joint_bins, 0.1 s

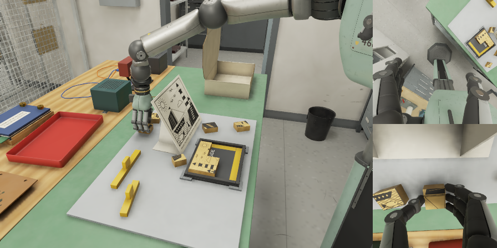R joints 74 56 -104 47 -63 12 33, 529 -599 42, 1 1 -100, 61 79 1, 39, tips 0 -29 145, 23 28 146, 0 28 147, -23 28 146. L joints 156 36 -101 130 -75 58 -82, 312 125 523, 0 0 -100, 0 -100 0, 126, tips 0 76 145, 23 -74 147, 0 -74 147, -23 -74 147. Torso joints 903. Base. Camera 728 335 611, -32 -79 -52, -92 38 -1

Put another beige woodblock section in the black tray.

132 123 125 116 124 133 122 48 128 128 128 128 128 128 128 128 128 128 128 128 128 128 128 128 128 128 128 255 128 128 128 128 128 128 128 128 128 128 128 128 128 128 128 128
